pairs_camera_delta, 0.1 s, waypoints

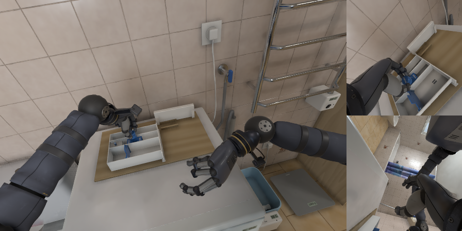R 42 158 462, -87 27 42, -22 55 -81, 64, tips 15 7 124, 24 87 125, 7 86 125, -10 40 66, -22 39 59. L -157 63 646, 12 76 64, -8 65 -76, 20, tips 16 -29 124, 24 -64 125, 6 -65 125, -10 -42 56, -22 -42 51. Base. Camera 548, -12 -76 -63

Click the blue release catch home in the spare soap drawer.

R: position x=+0 y=+0 z=+0 rotation rx=-0.4 ry=+0.1 rz=+0.1 grip=-1 thumb thumb_x=+0 thumb_y=+0 thumb_z=+0 index index_x=-1 index_y=+0 index_z=+0 middle middle_x=+0 middle_y=+0 middle_z=+0 ring ring_x=+0 ring_y=+1 ring_z=-1 little little_x=+1 little_y=-1 little_z=-1 | L: position x=-33 y=+0 z=+0 rotation rx=-0.9 ry=-5.6 rz=-4.4 grip=-15 thumb thumb_x=+1 thumb_y=-17 thumb_z=-5 index index_x=-1 index_y=+8 index_z=-2 middle middle_x=+0 middle_y=+9 middle_z=-3 ring ring_x=+0 ring_y=+0 ring_z=+0 little little_x=+0 little_y=+0 little_z=+0 | base forward=+0 left=+0 turn_left=+0.0
